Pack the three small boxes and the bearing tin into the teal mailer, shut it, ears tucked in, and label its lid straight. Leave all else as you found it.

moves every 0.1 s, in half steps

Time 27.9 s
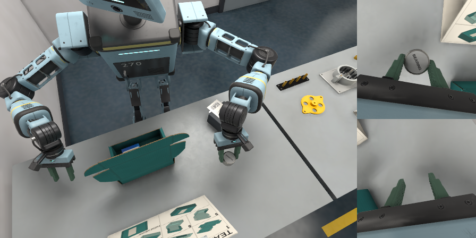C560 R388703294502585447400500496052e331667377 L550689311509592462402500478050e585645397

B484475517
B481471520
B479468522
B477466524
B477464524
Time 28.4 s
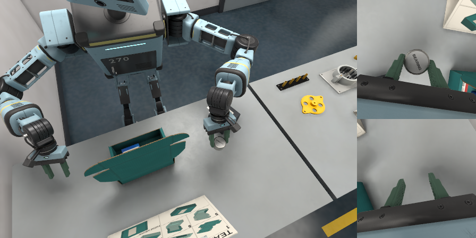C560 R381703298507585448401500488052e320667375 L542688328512592463405500469050e571645415

B476464525
B477464525
B477466524
B478467522
B480470520
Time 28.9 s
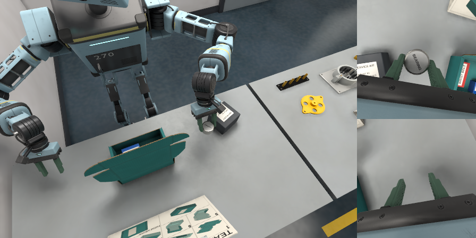C560 R374703301511585448402500479052e306667372 L531688346516592464408500461050e552645435

B483474518
B486478516
B489483513
B492488509
B495493504
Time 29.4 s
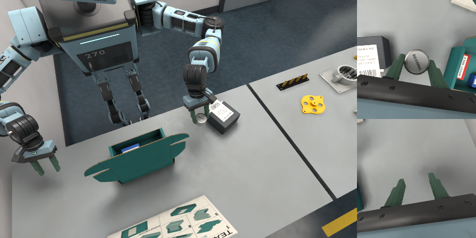C560 R371703302514585449404500474052e298667369 L526688355517592465410500456050e541645446

hold
hold
hold
hold
hold
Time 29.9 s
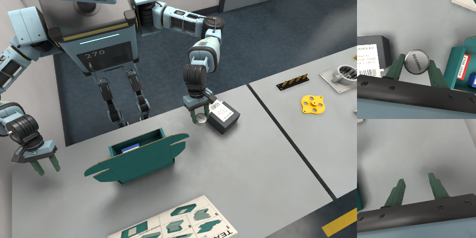C560 R371703302514585449404500474052e298667369 L526689355517592465410500456050e540645447

hold
R501498498
R503496492497502498500
R505490482492504494500
R506484473487506491500
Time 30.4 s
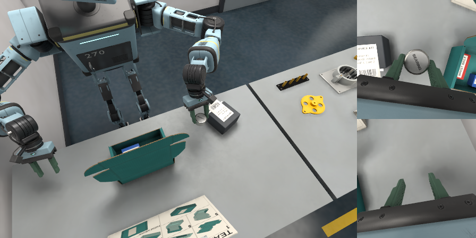C560 R372701299515582445403502476052e298668369 L526688355517592465410500456050e540645447

R510476464481506489500
R513468456476508486500
R515458450474508482500e502496497
R517450444469508478500e502494497
R519438440464508478500e505498496
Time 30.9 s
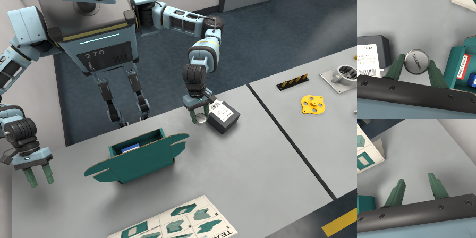C560 R376690286522563425403513482052e299668368 L526688355517592465410500456050e540645447

R524430444461504476500e509502494
R525422447459500472500e505502496
R528414452457496471500e505502496
R530406460456492472500e509502494
R535404471458488473500e509502494
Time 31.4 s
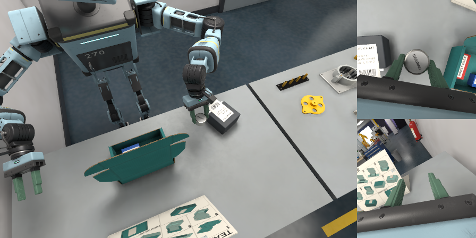C560 R382669273534527410408527473052e301668367 L526688355517592465410500456050e540646447

R540404481457482475500e511502495
R545410495459476479500e511502495
R548420508461472483500e508502496
R551432518465468488500e512504494
R554446527470464494500e512504494
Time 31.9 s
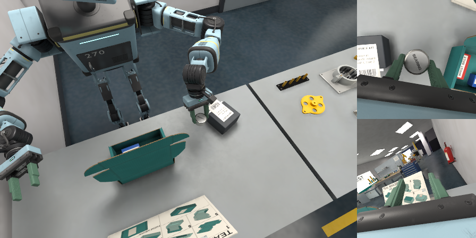C560 R395646273556485419423528442052e304668365 L526689355517592465410500456050e540645447

R556460536476462500500e512502494
R555480540480462508500e512502494
R552496541484462513500
R546518539489464519500e512502494
R539532534495466525500e512500494
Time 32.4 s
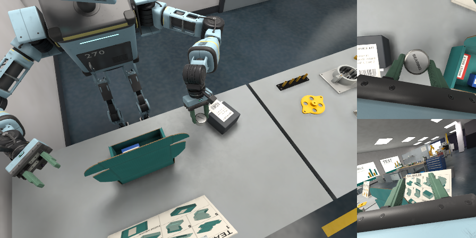C560 R411643284585482450450508414052e308668363 L526688355517592465410500456050e540645447

R533548530500470532500e512500494
R525558524503476534500e512500494
R516564516508482535500e511500495
R506566509509488536500e512500494
R495568504511492537500e509498494
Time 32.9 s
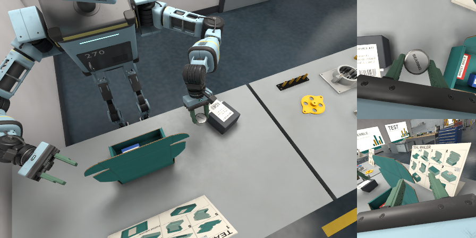C560 R415660289593514466466500406052e311668362 L526689355517592465410500456050e540645447

R488566499512496535500e508496496
R483560496512500532500e508496496
R480556494512502532500e508498496
R477550491511504530500e508498496
R477542491510506524500e505498496
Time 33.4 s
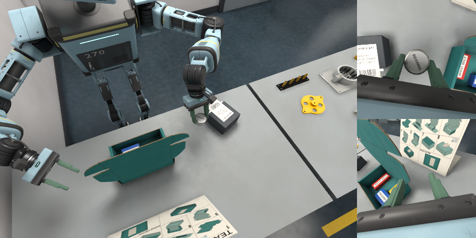C560 R410675287584544468465500406052e313668360 L526688355517592465410500456050e540645447

R478534492508506520500e504498498
R483528493506504516500e504500498
R487516494505504511500e504498498
R492514497503502507500
hold
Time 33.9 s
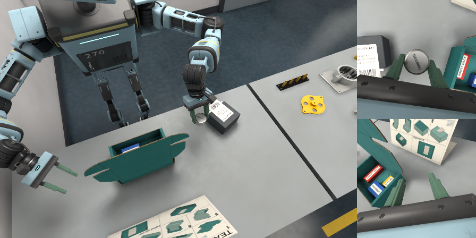C560 R407681286578554468462500408052e314668360 L526688355517592465410500456050e540645447

hold
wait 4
R500498500
hold
hold
L480504491500502500500
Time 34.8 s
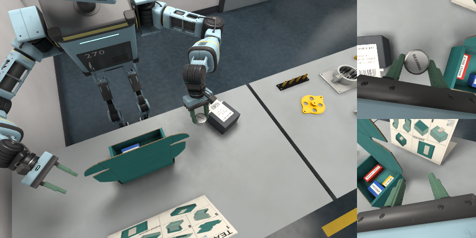C560 R407681286578554468462500408052e314668360 L525688355517592465410500456050e540645447

L456508479
L432514465500504500500
L411518456500506500500
L400522451500506500500
L394522449500508500500
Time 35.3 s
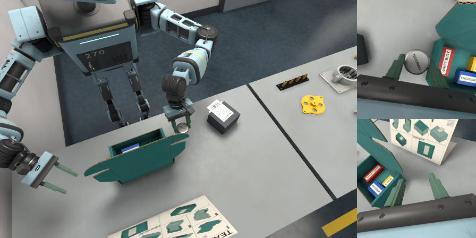C560 R407681286578554468462500408052e314668360 L506693345516592465408500460050e532648433

L394522449500508500500e442504429
L394522449499506502500
L393520448497506501500
L394522449498508499500
L400520451500508500500
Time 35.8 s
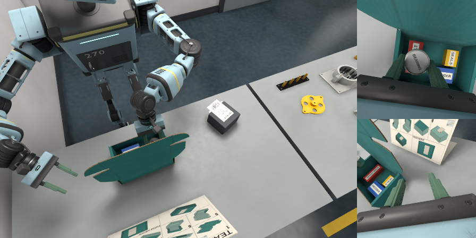C560 R407681286578554468462500408052e314668360 L474700329513592463405501467050e513650414

L411518456499506502500
L432512468499504502500
L456508479
L478502490498502499500
hold
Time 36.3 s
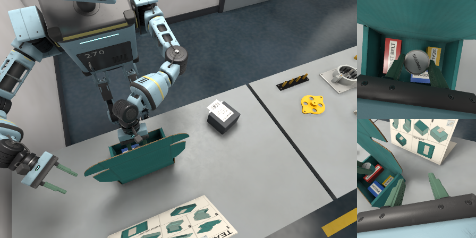C560 R407681286578554468462500408052e314668360 L460702322512592462405500470050e499652405

hold
L502500501
hold
hold
L502500501
hold
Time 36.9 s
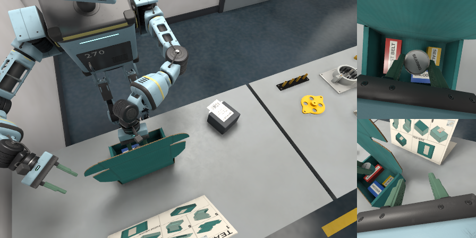C560 R407681286578554468462500408052e314668360 L461702323512592462405500470050e500652405

hold
hold
R518500502 L503520499
R538500504 L504542498
R555500504 L506554495500498500500
R561500503 L506554492
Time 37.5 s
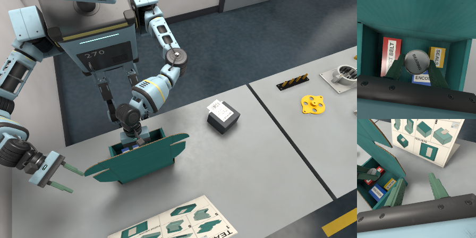C560 R414681286578554468462500408052e319668358 L462710322512592463405500470050e499656406

R553502505501500503500 L504556491
R537500503 L504552491
R518498502 L502542494
L499532497
R500500500 L501526498500500500500
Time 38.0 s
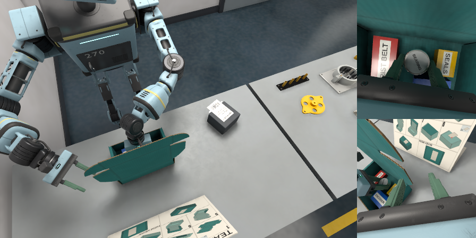C560 R423681287577555468462500408052e325668356 L462723320512592463405500469050e496663405

L501522498500500500510
L500514500500500500508
hold
hold
hold
hold
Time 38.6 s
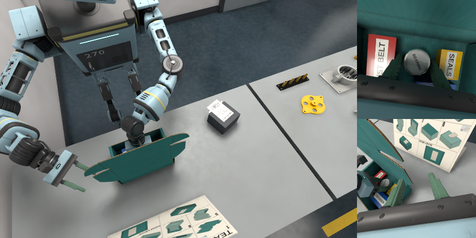C560 R423681287577555468462500408052e325668356 L462726320512592463405500469058e495664405

L500496500
L500480500
L500460500
L501446503
L501438506
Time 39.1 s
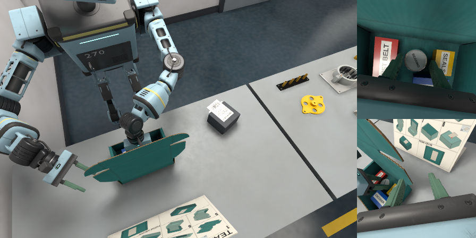C560 R423681287577555468462500408052e325668356 L462719320512592463405500470058e497661405

L503426514499502502500e527456504
L506420523496506499500
L533430530488514499500
L561444532481522499494
L577454533478526497500
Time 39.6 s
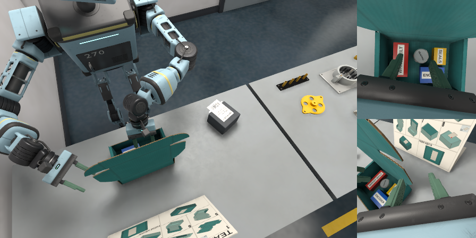C560 R422681287577555468462500408052e325668356 L467701326509589456403499477058e512651413

L578460532478526497500
L574462527477526499500
L573464521477528499500
L574468512477528499500
L574470502477528501500
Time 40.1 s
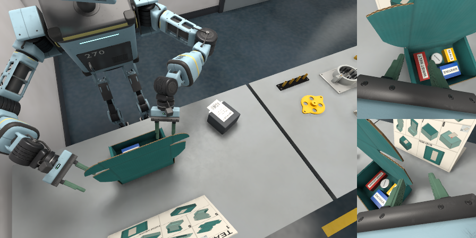C560 R423681287577555468462500408052e325668356 L490689333495575434400499506052e533651434

L572474494478528504500e536502561
L572476484476526503500e526502547
L570478475476526503500
L566482470478526504500
L553484473482520505500
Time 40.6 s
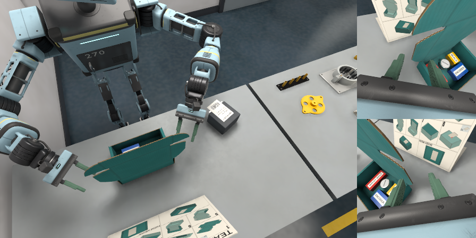C560 R423681287577555468462500408052e325668356 L509683328474559424405499531052e539654445

L538490480486514503500
L518494488493508500500
hold
hold
L500500500
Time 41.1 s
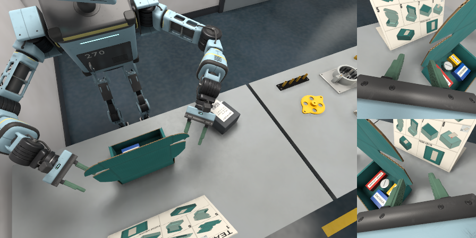C560 R423681287577555468462500408052e325668356 L514681325468554422407500538052e539656445

hold
hold
hold
R500502500
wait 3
R512498503 L487504494
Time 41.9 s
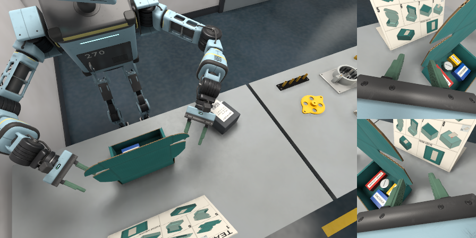C560 R423681287577555468462500408052e325668356 L514681325469554422407500537052e539656445

R525498505 L473504486500502500500
R536498510 L462504481
R542500517 L459502482
R544500518 L455500484
R542500517 L458498483
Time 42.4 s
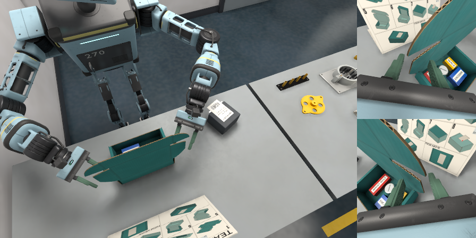C560 R434681291577555468462500408052e331668354 L503682321468555423408500538052e536656439

R531500514 L467500487
R519500511 L480500494
R508498510500504500500 L487500501500496500500
R502498511500510500500 L489500505503490499500
R509500511504520508500 L484500501509480497500
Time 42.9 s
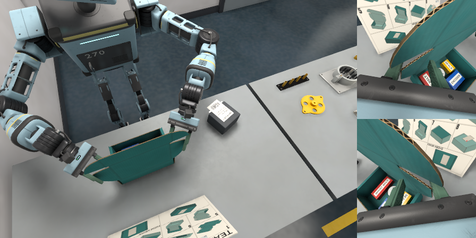C560 R437681294575556464457500410052e332668354 L498682320473556422406500533053e535655437

R518502510509530516500 L480500494518472495500
R523500513515536525500 L475498495527464496500e472458456
R521498519521542529500 L470498498535458495500
R516496523528544534500 L472498505544456496500
R509498523534544535500 L476504510550456501500
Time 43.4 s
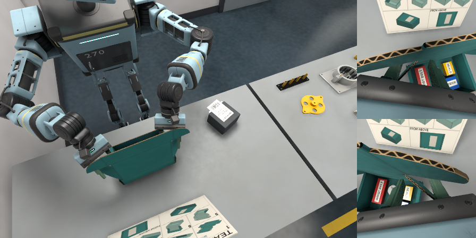C560 R441681298542580456427501432052e347660351 L493682320502579439400499496053e526644425

R507494525538542533500 L479500512551458503500
R502496526539540532500 L480496515549460507500
R496494524538534526500 L485496519544466511500
R491494520535528519480 L491496520538472512479
R490496518529522515500 L492496519532478510500
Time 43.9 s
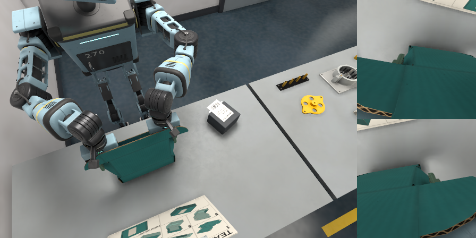C560 R439681303510597479409500459045e369648353 L490682325508597478406500465053e509638411

R493496514522516510464 L493498514525484510463
R499496512515510506500 L492498509517492507500
R502496508509506504484 L494498505511496505460
R501498506505502503500 L495498504506498502460
R502498504503500502495 L496498502503498499464
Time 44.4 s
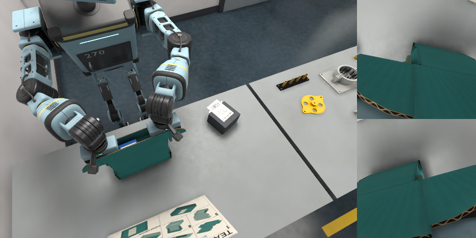C560 R438681305504599489406500465003e376645355 L490681327505599490409500458014e503637407

L496498499502500501500
hold
hold
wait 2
R500500507494500498500 L494500505494500498500
R498502513488500497500 L492500512487500494500
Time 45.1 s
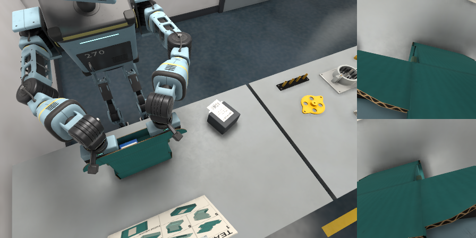C560 R439681305505599488406500465002e375645354 L490681327506599488409500458002e504637408

R494504523480498494500 L488502521481502492500
R490506529475498490500 L485502526474502489500
R488512535469498488500 L483506532469500486500
R487516540465500488500 L481510535464500485500
R486522541461500486500 L480516537463502484500
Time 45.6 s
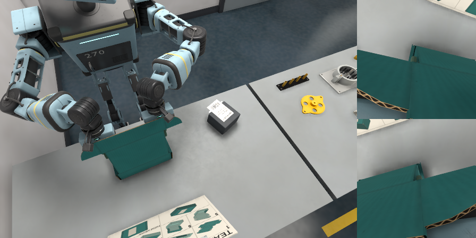C560 R435682312516591463406502465002e355654351 L486683334517591463409500458002e520638419

R486526541460498484500 L478520539461502483500
R486528539461498486500 L480522537461500483500e528512526
R488532535461500486500 L482524534463500484500e521516522
R490532532465500488500 L482526529466502486500e513524513
R492528526467500487500 L484522523469502486500
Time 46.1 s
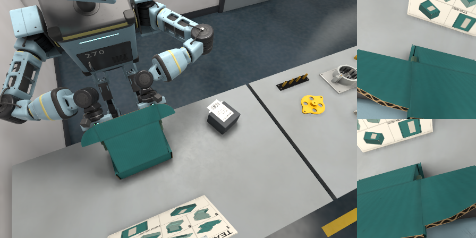C560 R431689322528568432407504464002e340664352 L483690344530568433409498458002e527643426

R494530523475498490500 L486522520475502487500
R498522518480498494500 L488514514480502491500
R499516512486500495500 L490510508486500495500
R502512508492500497500e500506500 L492506504492500497520
R501508506496500499500 L493502503497502498500
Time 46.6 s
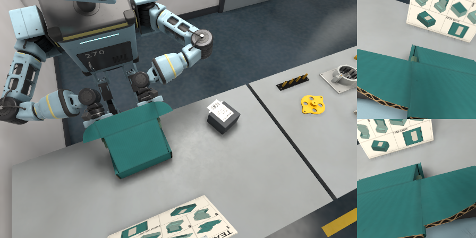C560 R430694325533553422407505464002e336670354 L481694347534553422409498459003e528649427

L494500501498502499500
hold
L499502502
L493500514502500501500
L483498535503500502500e502492501
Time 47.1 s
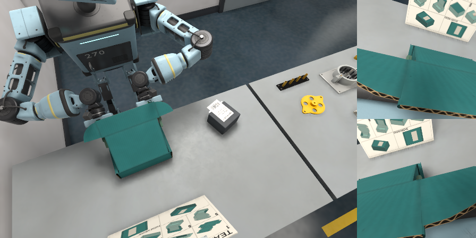C560 R430694326533553422407504463002e336670354 L480694348534552422409498459022e528649427

L472494558510500507500e501488503
L461488578518500510500e507486505
L459472584529502518500e504472508
L461452582543502525540e513456513
L469428566545502526540e509442516
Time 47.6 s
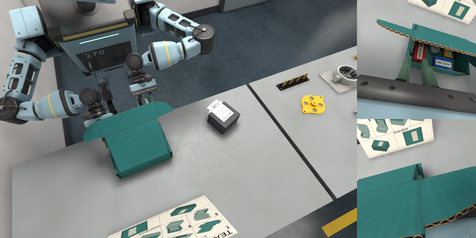C560 R430694326533553422407504463002e336670354 L470688369524572435409495460029e529643429

L478410546542502524540e504438515
L494402508537504520540
L509410472532504520527
L523436438526502518500
L531468419520500514500
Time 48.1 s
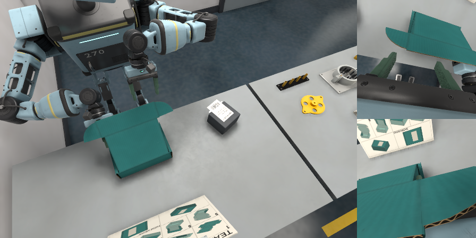C560 R430694326533553422407504463002e336670354 L469666370508591460409491460085e528631430

L533512423512500508500
L527550439
L514564469500500500500
L502558497
L495546514498500499500
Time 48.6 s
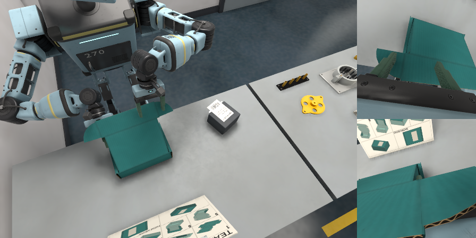C560 R430694326533553422407504463002e336670354 L475676355504595468409489459085e527637426

R502500501500500500520 L491536520
L493522517
hold
R501498498
R498500499
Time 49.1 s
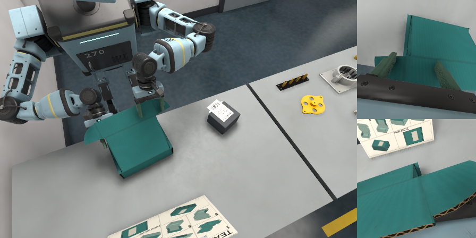C560 R430694326533553422407504463022e336670354 L473680358504594467409489459085e528640427

R491498513
R479496534504500501500
R462492559512498496500
R447486577521496495478
R433476583535492492500e428482509 L498506503498500499500
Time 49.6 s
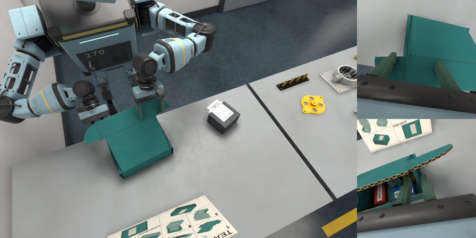C560 R422692338536558427408509462021e329670356 L474681358504594467409489459085e528640427

R426466580547490488500e405464518 L495512507e504498501
R428464569551488486500 L493522514497500498500
R438468559550488488500 L490530522494500498500
R453478543540492491500 L489548526494500498500
R470482526528494495500 L490554525492500497500
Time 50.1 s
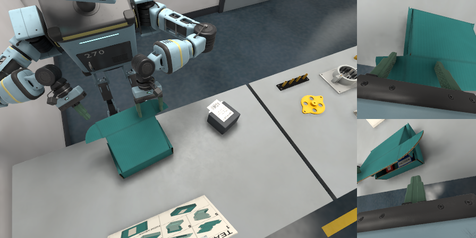C560 R405685355548577458414533462000e305661363 L472686362505593464409489459085e530643429

R488504504517496497500 L490558522492500497500
R502524480509498497500 L491558520492500497500
R509540465 L493558517492500497500
R514546459504498498500 L495556511492500497500e501526503
R514546461506498499500 L497548508495500497500
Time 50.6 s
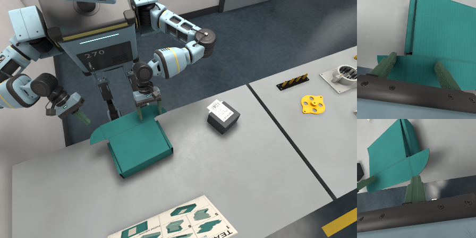C560 R405691350552580469416540463000e301664366 L469704368509589456409489461085e531651431

R510546464506500499500 L497540505497500498500
R508548471e501512503 L498532503496500499500
R505548482501500498500 L499526502
R504542491 L500516500
R501538496 L500506500
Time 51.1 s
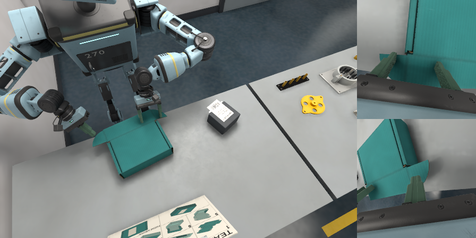C560 R407703343553580472417542464000e302669367 L469711368510588453408490461085e531656431

R500524500
R500510500
hold
hold
R499508497500498500500 L500506500497498508500
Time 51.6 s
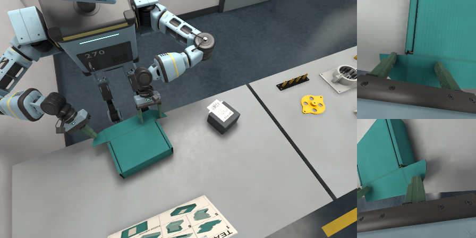C560 R407707343553580471417542464000e302670367 L469711368510588453408489461085e531656431

R499520494500496500500 L497508501493496514500
R498532492500494500500 L497512501490494522500
R498538489500494500500 L496514502489492526500
R502538489500494500500 L496516502488492528500
R511536495500492500500 L497514501487492530500e520524545
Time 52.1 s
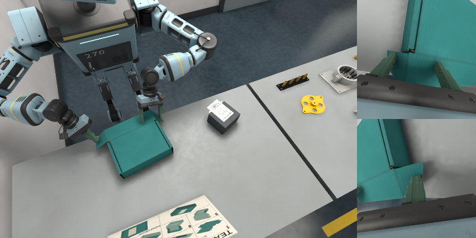C560 R407715341554580474419542460000e302673369 L468714369495583445415468458085e535662440

R518530502500494500500 L497514501485494529500e519522547
R522524508502496501500 L496512499486496527500e515524545
R522516510 L497510498487498525500e512522540
R521512512 L497510498488498521500
R516508511 L497508498491500516500
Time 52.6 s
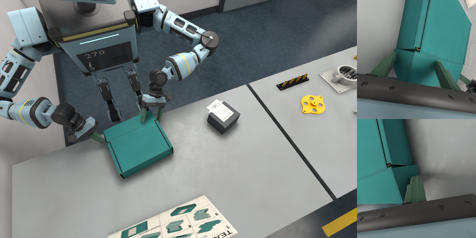C560 R412720342555580477420542458000e306677367 L467717369479573435427445460085e539668452

R512504508 L498506499495500511500
R505502503
hold
R502500501
hold
